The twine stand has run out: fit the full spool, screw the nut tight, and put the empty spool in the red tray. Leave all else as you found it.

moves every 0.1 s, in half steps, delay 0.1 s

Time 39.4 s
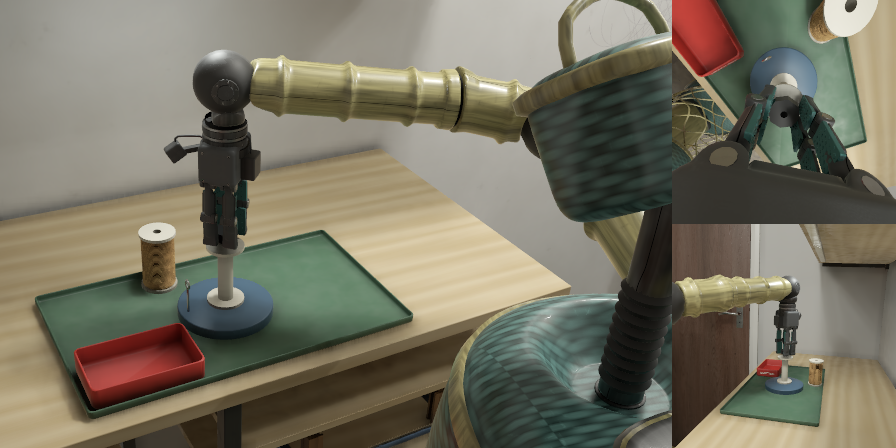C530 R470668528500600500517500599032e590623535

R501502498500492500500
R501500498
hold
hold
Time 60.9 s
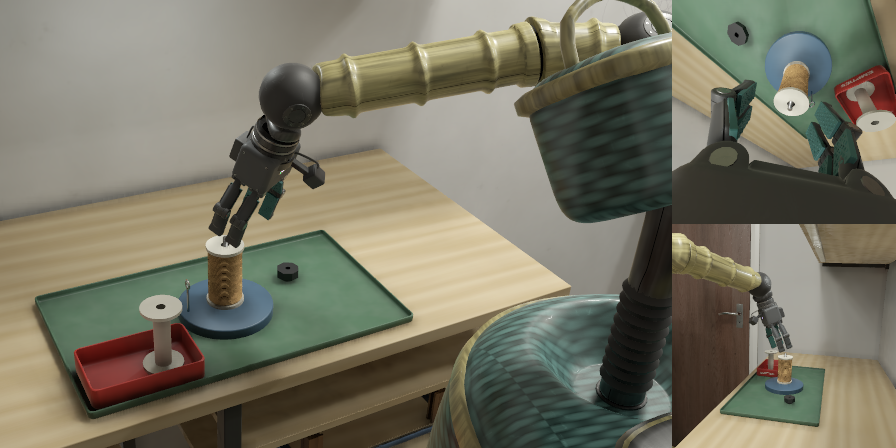C530 R477662528471593521458508410077e612593526

R537502564508428473500e518538522
R533502559507428475497e510536520
R532504553507430475500e507534518
R529512550506428476496e502534517
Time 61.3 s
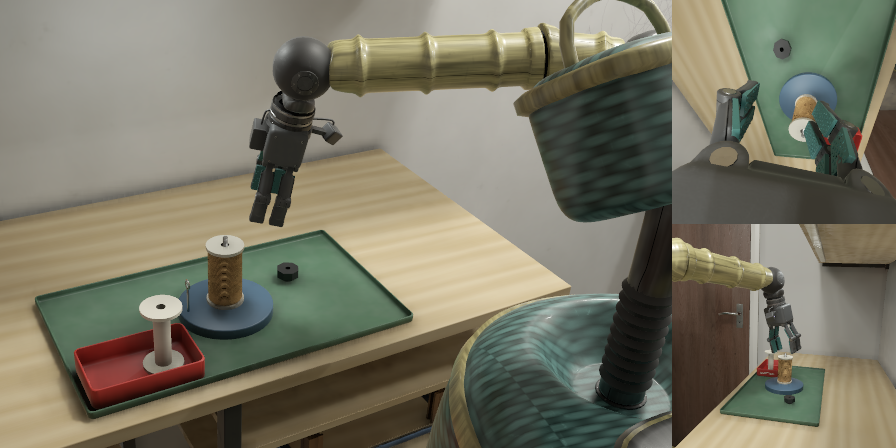C530 R486662542480597513513516402070e617600531

R529524548502426478500e499538517
R524536541500428480497e497542518
R518552532499428482500e488546519
R511564519498428483496e484548518
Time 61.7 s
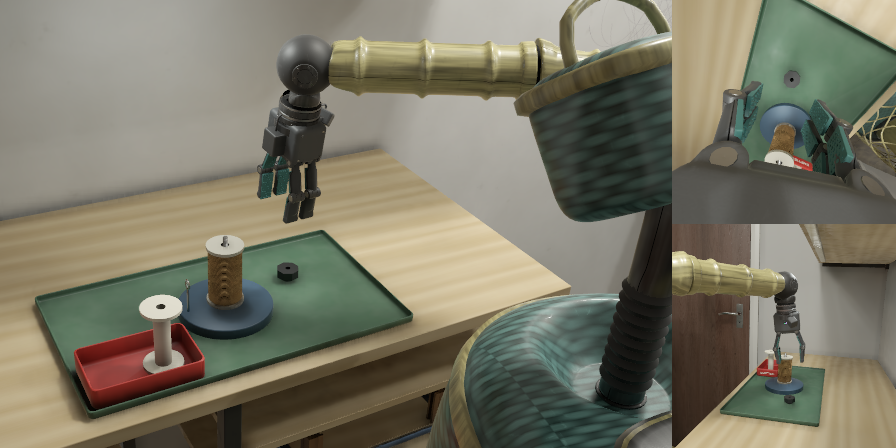C530 R492668552490599507565511424063e617609535

R505572506497432485500e479552517
R503564502496446489500
R500546500496464492500
R500528497498480496500
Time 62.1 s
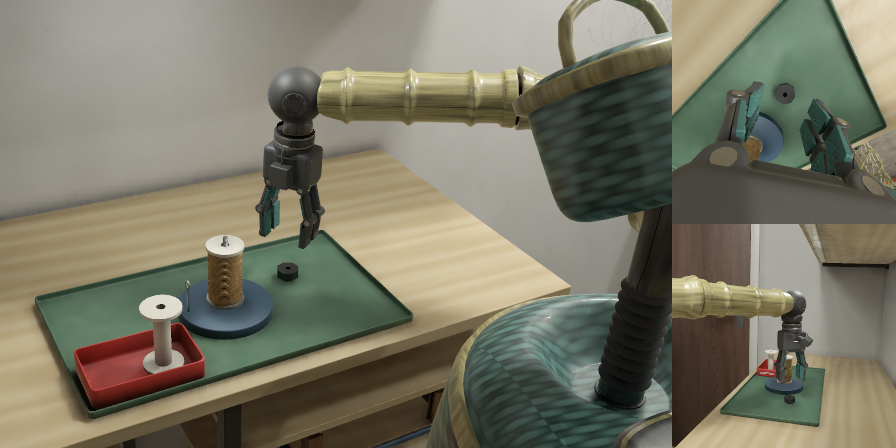C530 R493683554498600501592502461059e614620538

R500516497500490497500
R502508501500496500500
hold
R500498500500500500500
